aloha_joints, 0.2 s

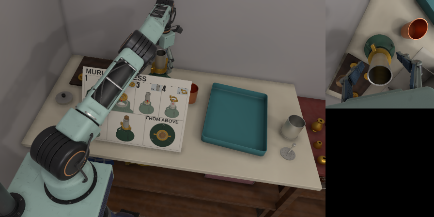R joints 27 68 37 40 -34 79 -142, 690 -175 139, -1 1 -100, -66 -75 0, 112. Torso joints 378. Base. Camera -319 -268 964, 67 4 -75, 13 -99 6
[0.467, 1.190, 0.641, 0.705, -0.596, 1.382, -2.486, 0.81, 0.378, 0.000, 0.000, 0.000]

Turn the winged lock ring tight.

[0.469, 1.192, 0.650, 0.705, -0.605, 1.383, -2.573, 0.56, 0.378, 0.000, 0.000, 0.000]
